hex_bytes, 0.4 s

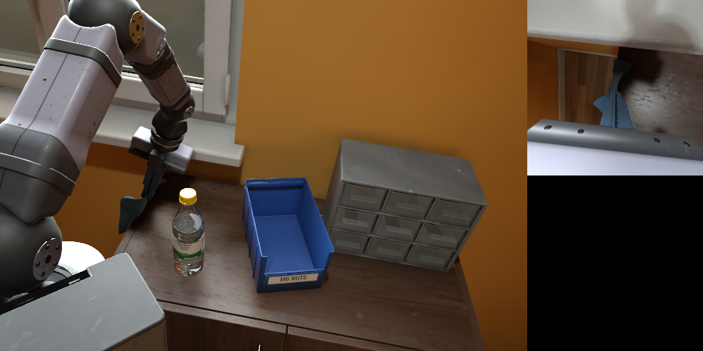R -210 683 753, -29 96 5, 95 29 -13, 2. Camera 738, 6 62 78, 99 -10 0

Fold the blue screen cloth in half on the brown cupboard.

7FB7A982B906B1281CFFF
